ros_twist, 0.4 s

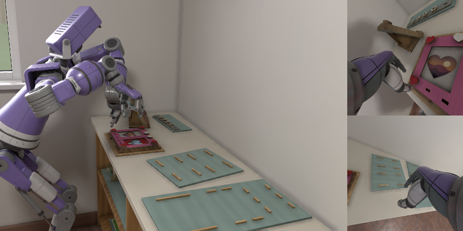R 401 -360 252, 0 0 -100, 94 -34 0, 27, tips 15 18 125, 15 76 126, 6 43 74, -10 40 66. L 354 70 78, -23 12 -97, -42 -91 -1, 26, tips 15 -18 125, 15 -76 126, 7 -44 74, -10 -40 66. Base. Camera 240 -1713 661, 23 93 -29, 97 -23 4

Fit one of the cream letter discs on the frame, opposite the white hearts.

right_twist: {linear: {x: 0.000, y: 0.000, z: 0.000}, angular: {x: 0.00, y: 0.00, z: 0.00}}
right_gripper: {position: 0.027}
right_thumb: {thumb_x: 0.000, thumb_y: 0.000, thumb_z: 0.000}
right_index: {index_x: 0.000, index_y: 0.000, index_z: 0.000}
right_middle: {middle_x: 0.000, middle_y: 0.000, middle_z: 0.000}
right_ring: {ring_x: 0.000, ring_y: 0.000, ring_z: 0.000}
left_twist: {linear: {x: 0.150, y: 0.013, z: 0.002}, angular: {x: -0.03, y: -0.07, z: -0.10}}
left_gripper: {position: 0.022}
left_thumb: {thumb_x: 0.000, thumb_y: -0.003, thumb_z: -0.003}
left_index: {index_x: 0.000, index_y: 0.010, index_z: -0.002}
left_middle: {middle_x: 0.000, middle_y: 0.000, middle_z: -0.002}
left_ring: {ring_x: 0.000, ring_y: 0.000, ring_z: -0.003}
cmd_vel: {linear: {x: 0.000, y: 0.000}, angular: {z: 0.000}}
